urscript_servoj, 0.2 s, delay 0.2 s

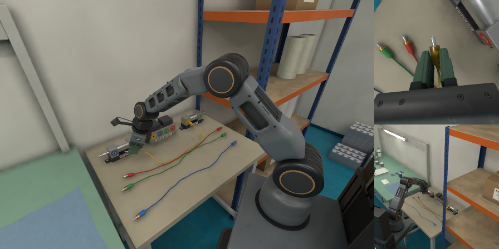R joints 3 39 89 24 36 -54, 632 20 888, 32 23 -92, 55 -83 -1, 13. Torso joints 451. Base. Camera 162 456 1383, 38 -76 -53, -89 -45 -1
servoj([0.0441, 0.6722, 1.5539, 0.4198, 0.6286, -0.9353])
rq_move(219)
set_torso([0.451])
set_base([0.000, 0.000, 0.0000])

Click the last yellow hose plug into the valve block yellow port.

servoj([0.0883, 0.5827, 1.7054, 0.3136, 0.5044, -0.6338])
rq_move(254)
set_base([0.000, 0.000, 0.0004])
